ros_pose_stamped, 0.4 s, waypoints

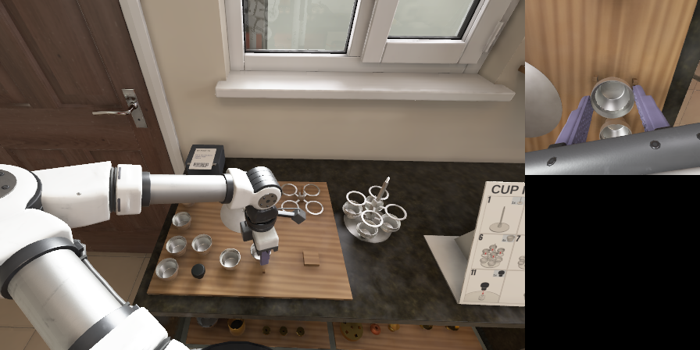R 575 -104 66, 0 1 -100, -100 -3 0, 53. Base. Head -15 43. Camera 250 -21 635, 71 -19 -68, -26 -97 0
pose: {position: {x: 0.5748, y: -0.1039, z: 0.0660}, orientation: {x: -0.717, y: 0.697, z: 0.002, w: 0.005}}
gripper: {position: 0.0526}
base: {forward: 0.0000, left: 0.0000, turn_left: 0.000}
head: {pan: -0.263, tilt: 0.749}

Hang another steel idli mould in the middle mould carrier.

pose: {position: {x: 0.5741, y: -0.2591, z: 0.1152}, orientation: {x: -0.718, y: 0.696, z: -0.003, w: 0.004}}
gripper: {position: 0.0438}
base: {forward: -0.0001, left: -0.0001, turn_left: 0.000}
